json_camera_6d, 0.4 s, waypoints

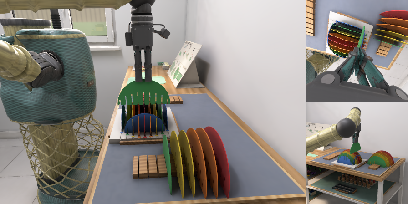R -30 -84 579, 1 92 38, 6 38 -92, 2. Camera 364, -1 -93 -38
{"arm": {"position": [-0.030, -0.084, 0.579], "rotation": [0.998, -0.028, 0.051, 0.057, 0.382, -0.923], "gripper": 0.002}}

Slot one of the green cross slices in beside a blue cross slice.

{"arm": {"position": [-0.030, -0.060, 0.587], "rotation": [0.998, -0.028, 0.050, 0.057, 0.381, -0.923], "gripper": 0.000}}
